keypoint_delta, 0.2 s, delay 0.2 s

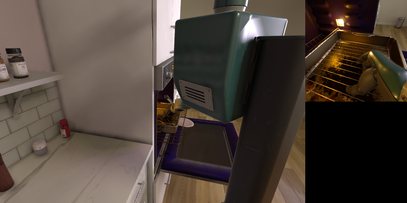R 77 539 1090, -58 79 17, 27 0 96, 49, tips 15 4 125, 14 90 125, 7 45 63, -10 43 56, -22 42 50. Camera 525, 0 36 93, 100 0 0

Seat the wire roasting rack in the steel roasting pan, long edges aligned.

R500510499504500515496500486t502520499i502480500m500500501r500500500l501500500
